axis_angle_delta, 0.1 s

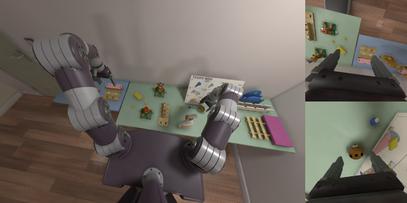R 512 -405 70, 0 0 -100, 81 59 0, 80. L 419 374 384, 0 0 -100, 0 100 0, 94. Base. Camera 10 9 909, 50 7 -86, 14 -99 0

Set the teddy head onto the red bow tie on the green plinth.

right position: 0.0 0.1 0.0; rotation: -0.41 -0.46 0.79 0.2
left position: 0.0 0.0 0.0; rotation: -0.71 0.71 0.01 0.1
base: 0.0 0.0 0.0
